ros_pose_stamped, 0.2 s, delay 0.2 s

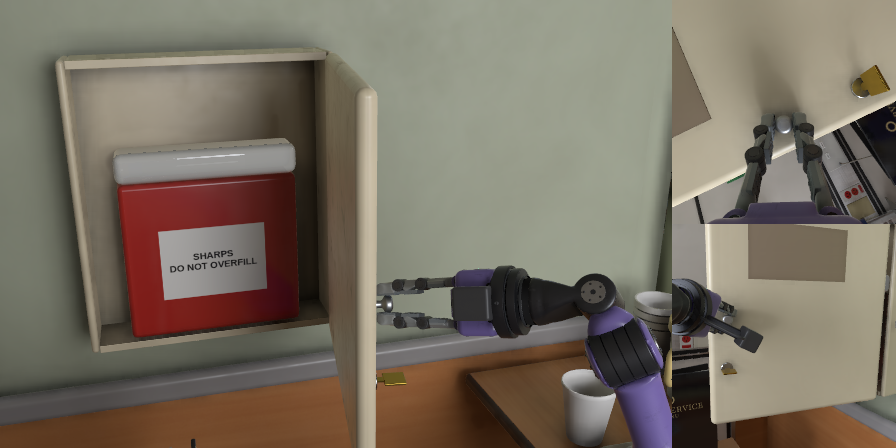R 96 -66 1201, 98 3 -21, -21 33 -92, 17. Camera -206 568 1519, 48 -82 -31, -87 -50 -1
pose: {position: {x: 0.0957, y: -0.0663, z: 1.2013}, orientation: {x: -0.460, y: 0.628, z: -0.353, w: 0.518}}
gripper: {position: 0.0169}

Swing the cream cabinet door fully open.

pose: {position: {x: 0.0941, y: -0.0696, z: 1.2013}, orientation: {x: -0.455, y: 0.632, z: -0.357, w: 0.516}}
gripper: {position: 0.0423}
